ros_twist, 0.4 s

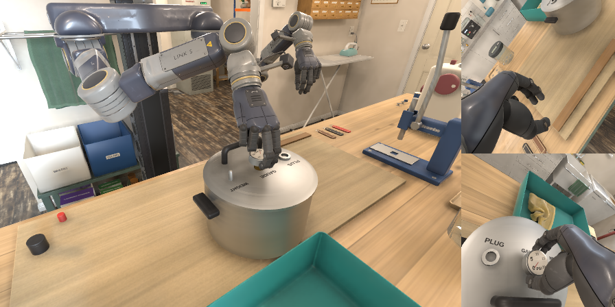R 637 16 190, 0 0 -100, 96 -27 0, 41, tips 13 18 124, 24 74 125, 6 74 125, -10 40 58, -21 41 53. L 361 433 206, -1 0 -100, -91 41 1, 31, tips 15 -24 124, 24 -70 126, 6 -70 126, -10 -40 66, -21 -39 60. Base. Camera 966 -279 450, -72 48 -50, 55 83 0

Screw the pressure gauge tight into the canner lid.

right_twist: {linear: {x: -0.002, y: 0.000, z: 0.002}, angular: {x: 0.00, y: -0.02, z: -1.31}}
right_gripper: {position: 0.026}
right_thumb: {thumb_x: 0.002, thumb_y: -0.002, thumb_z: 0.002}
right_index: {index_x: 0.000, index_y: 0.000, index_z: 0.002}
right_middle: {middle_x: 0.000, middle_y: 0.000, middle_z: 0.000}
right_ring: {ring_x: 0.000, ring_y: 0.002, ring_z: -0.003}
right_little: {little_x: -0.001, little_y: 0.002, little_z: -0.004}
left_twist: {linear: {x: 0.000, y: 0.000, z: 0.000}, angular: {x: 0.00, y: 0.00, z: 0.00}}
left_gripper: {position: 0.032}
left_thumb: {thumb_x: 0.000, thumb_y: 0.000, thumb_z: 0.000}
left_index: {index_x: 0.000, index_y: 0.000, index_z: 0.000}
left_middle: {middle_x: 0.000, middle_y: 0.000, middle_z: 0.000}
left_ring: {ring_x: 0.000, ring_y: 0.000, ring_z: 0.000}
left_little: {little_x: 0.000, little_y: 0.000, little_z: 0.000}
cmd_vel: {linear: {x: 0.000, y: 0.000}, angular: {z: 0.000}}
